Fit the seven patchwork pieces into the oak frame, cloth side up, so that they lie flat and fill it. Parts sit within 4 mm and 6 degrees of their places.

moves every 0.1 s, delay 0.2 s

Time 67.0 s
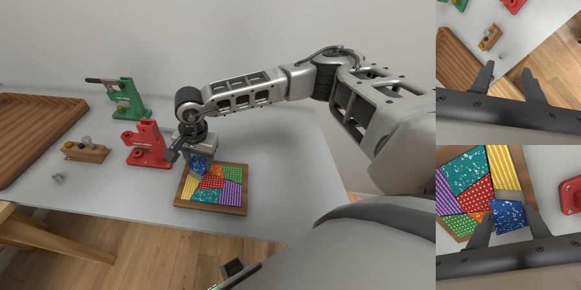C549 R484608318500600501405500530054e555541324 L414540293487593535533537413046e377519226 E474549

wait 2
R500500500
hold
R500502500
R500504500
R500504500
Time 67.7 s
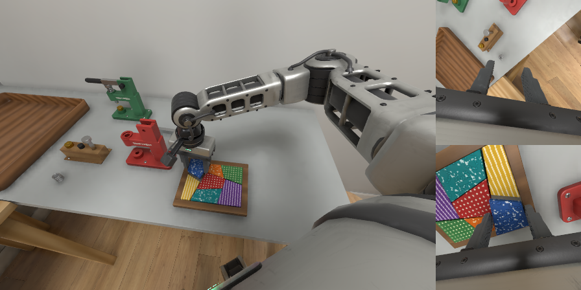C549 R483610317500600500404500529054e553542324 L414540293487593535533537413046e377519226 E474549

R500504500
R500504500
R500505500
R500505500
R500504500
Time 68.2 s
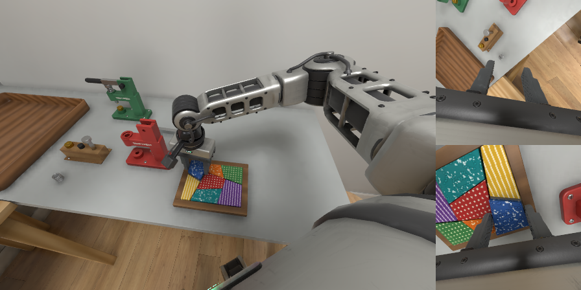C549 R483613317500600500404500529054e553543324 L414540293487593535533537413046e377519226 E474549

hold
R500500500501500500510
R500500500501500500508
hold
hold
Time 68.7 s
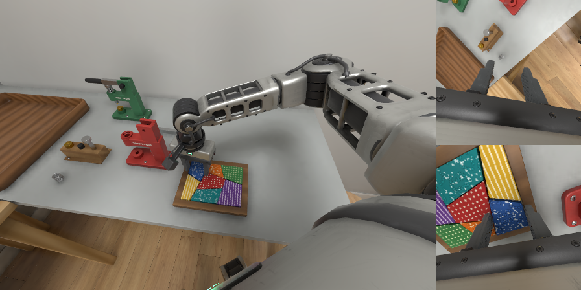C549 R483614317500600500404500529062e553544324 L414540293487593535533537413046e377519226 E474549

hold
hold
R500497500
R500492500
R502486500
R504481499500500501540
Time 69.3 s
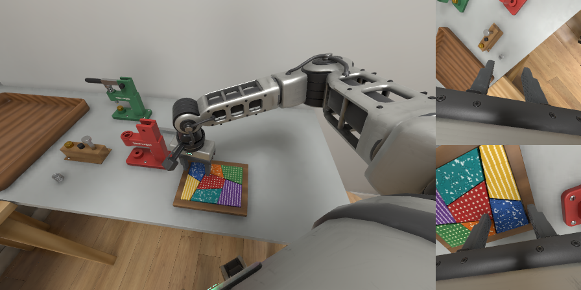C549 R483613317500600501404500529062e553544324 L414540293487593535533537413046e377519226 E474549

R511476496502500503540
R518473494505500504527
R523472493505500503500
R524473492503500502500
R524477492502500502500
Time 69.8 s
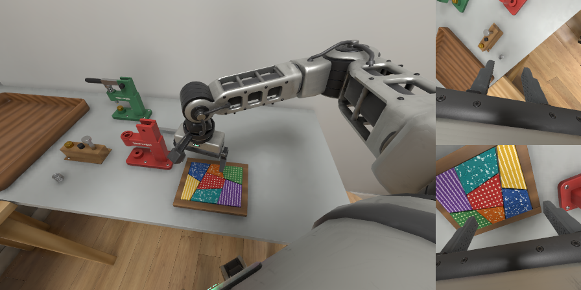C549 R487603316497600505404495529110e560538324 L414540293487593535533537413046e377519226 E474549

R522480493502500502500
R518484494502500501500
R514488495501500501500
R509492497
R506495499500500500500
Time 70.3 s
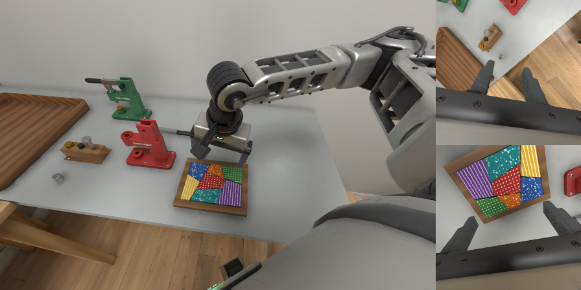C549 R500590311492599510405490528110e574533321 L414540293487593535533537413046e377519226 E474549

R503497499
hold
R500500500
hold
hold
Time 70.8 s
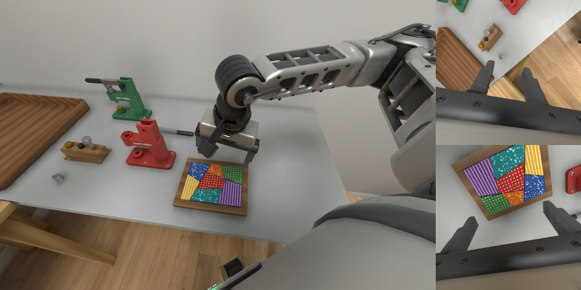C549 R502588311492599510405489528110e578531319 L414540293487593535533537413046e377519226 E474549

hold
hold
hold
hold
hold
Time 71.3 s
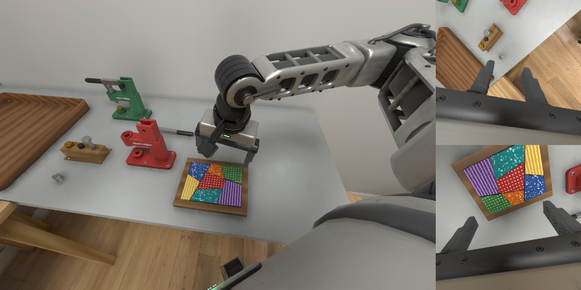C549 R502588311492599510405489528110e578531319 L414540293487593535533537413046e377519226 E474549

hold
hold
hold
hold
hold
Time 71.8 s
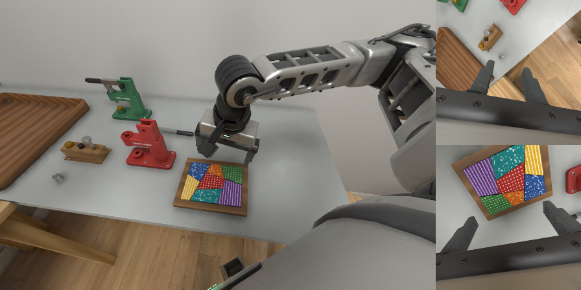C549 R502588311492599510405489528110e578531319 L414540293487593535533537413046e377519226 E474549

done
